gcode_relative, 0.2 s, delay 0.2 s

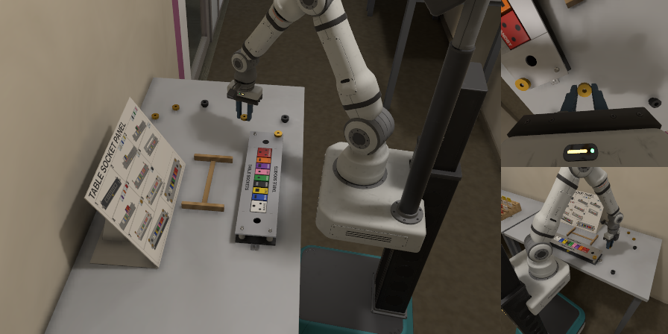R 464 -201 83, 1 0 -100, 98 -19 1, 26. Base. Camera 179 1176 1145, 14 -72 -68, -98 -20 1

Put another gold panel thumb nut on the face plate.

G91 G1 X-15.3 Y14.8 Z-1.8 A-0.2 B0.3 C19.0 S0.0
